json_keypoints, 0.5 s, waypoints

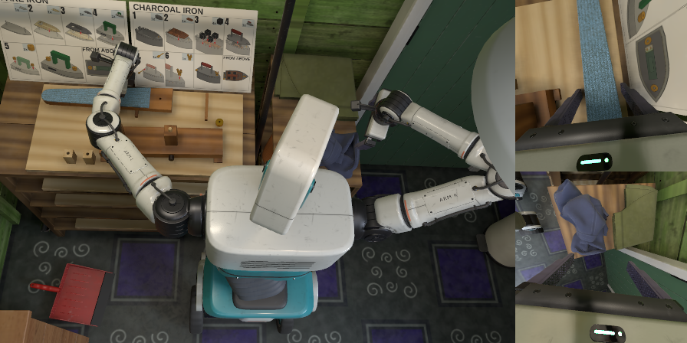R 387 -301 272, 34 -6 -94, 90 -29 34, 128. L 583 502 40, 0 30 -95, 100 0 0, 93. Base. Camera -300 158 1425, 41 -10 -91, -1 -99 11
{"right": {"points": [346.8, -293.3, 385.0, 321.0, -279.4, 247.1, 453.5, -321.9, 297.4]}, "left": {"points": [582.4, 465.4, 154.6, 639.6, 502.1, 40.5, 526.2, 501.7, 40.0]}, "base": [0.0, 0.0, 0.000]}

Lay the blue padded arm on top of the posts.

{"left": {"points": [582.4, 465.3, 155.6, 623.9, 502.0, 41.5, 541.9, 501.7, 41.1]}, "base": [-0.2, 0.0, 0.000]}
